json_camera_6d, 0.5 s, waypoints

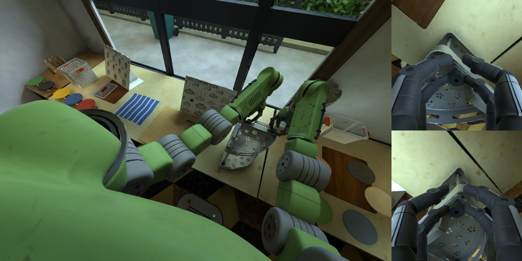R 435 -6 695, 1 53 85, 34 79 -50, 19, tips 19 -18 146, 18 17 147, -18 19 147, -18 -20 147. L 293 -68 734, 0 53 84, 97 -22 14, 12, tips 18 14 145, 18 -14 145, -18 -19 147, -18 18 146. Base. Camera 908, 0 -53 -85
{"right": {"position": [0.435, -0.006, 0.695], "rotation": [0.939, -0.294, 0.177, 0.344, 0.793, -0.503], "gripper": 0.019, "thumb": [0.019, -0.018, 0.146], "index": [0.018, 0.017, 0.147], "middle": [-0.018, 0.019, 0.147], "ring": [-0.018, -0.020, 0.147]}, "left": {"position": [0.293, -0.068, 0.734], "rotation": [-0.255, -0.817, 0.517, 0.967, -0.215, 0.138], "gripper": 0.012, "thumb": [0.018, 0.014, 0.145], "index": [0.018, -0.014, 0.145], "middle": [-0.018, -0.019, 0.147], "ring": [-0.018, 0.018, 0.146]}, "base": [0.000, 0.000, 0.000]}

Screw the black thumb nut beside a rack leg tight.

{"right": {"position": [0.436, 0.002, 0.690], "rotation": [0.991, 0.112, -0.072, -0.134, 0.839, -0.527], "gripper": 0.000, "thumb": [0.019, -0.006, 0.142], "index": [0.018, -0.002, 0.138], "middle": [-0.018, -0.001, 0.139], "ring": [-0.018, 0.001, 0.139]}, "left": {"position": [0.286, -0.065, 0.731], "rotation": [-0.678, -0.621, 0.393, 0.735, -0.575, 0.358], "gripper": 0.029, "thumb": [0.018, 0.022, 0.146], "index": [0.018, -0.023, 0.147], "middle": [-0.018, -0.023, 0.147], "ring": [-0.018, 0.022, 0.146]}, "base": [0.000, 0.000, 0.000]}
